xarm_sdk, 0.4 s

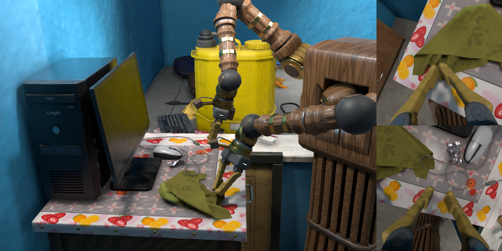R 385 -318 114, 21 -20 -96, -67 -75 1, 26. L 516 -141 46, 55 -10 -83, -18 -98 0, 1. Camera 1169 595 645, -56 -74 -37, -79 61 -4
right.set_servo_cartesian([385.1, -317.9, 113.5, 179.5, -16.6, -41.6])
right.set_gripper_position(222)
left.set_servo_cartesian([515.5, -141.1, 46.2, 180.0, -34.1, -10.2])
left.set_gripper_position(12)

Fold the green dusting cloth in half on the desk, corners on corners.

right.set_servo_cartesian([408.5, -260.9, 86.9, 179.9, -21.1, -44.6])
left.set_servo_cartesian([548.5, -72.5, 57.9, 180.0, -34.1, -30.2])
left.set_gripper_position(0)
